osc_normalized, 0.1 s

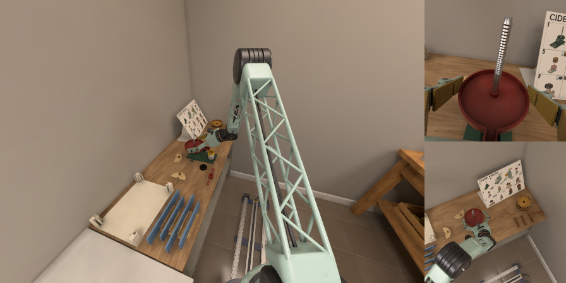R 960 6 927, 55 66 -51, 77 -63 0, 158. Base. Head -20 36. Camera 63 180 1601, 76 -28 -58, -34 -94 0

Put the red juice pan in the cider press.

[0.000, 0.001, -0.004, 0.000, 0.000, 0.000, -0.68, 0.000, 0.000, 0.000, 0.000, 0.000]
